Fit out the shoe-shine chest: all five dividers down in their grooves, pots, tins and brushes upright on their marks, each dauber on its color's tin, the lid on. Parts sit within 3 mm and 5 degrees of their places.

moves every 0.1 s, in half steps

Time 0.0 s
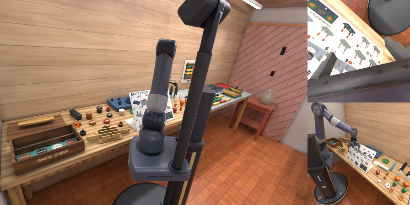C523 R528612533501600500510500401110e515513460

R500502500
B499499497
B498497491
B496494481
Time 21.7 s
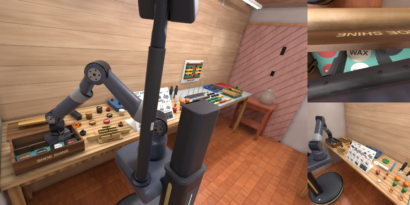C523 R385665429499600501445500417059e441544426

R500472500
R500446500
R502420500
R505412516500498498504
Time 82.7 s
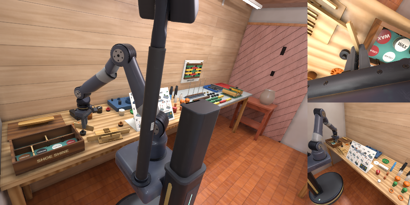C523 R407640458499600501482501402005e466523439

R433504440500538500500
R431504440500538500500
R431506440500538500500
R433506440500538502500
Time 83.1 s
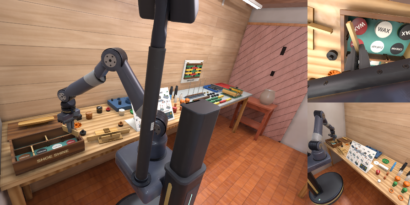C523 R392641445500600501455501411005e457528434

R431506438500540502500
R431504440498538502500
R435504442498536500500
R443504449500532500500
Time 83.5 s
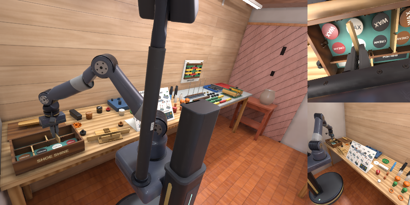C523 R379642433500600501434501425005e448536428

R456504461500526502500
R479502481500514502500
R494502494
hold
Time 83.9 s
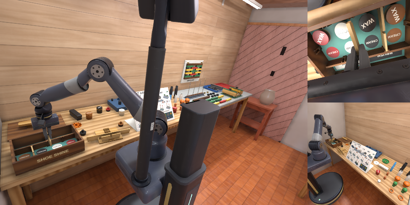C523 R372642428499600501425501433005e444540425

hold
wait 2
R504500502
hold
hold
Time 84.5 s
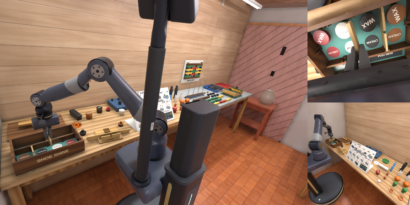C523 R373642428499600501426500433005e445539425

hold
R502526500
R502550500
R502552500
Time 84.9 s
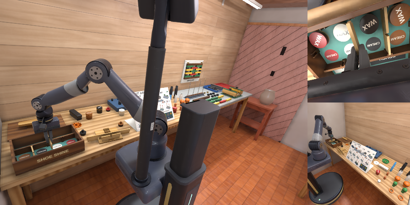C523 R373647428500600501426501433005e443542425

R502538500
R502526498
R504520496
R504520498
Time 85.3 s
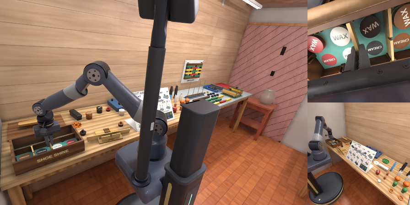C523 R373654428499600501426500433005e440544425

R504526500
R504526502
R504522502
R504524502
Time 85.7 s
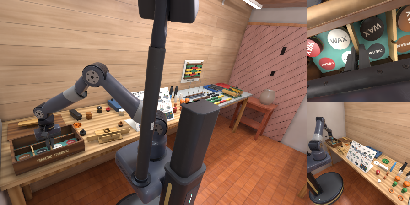C523 R373658428499600501426500433005e439546425

R506528502
R506526502
R506520502
hold
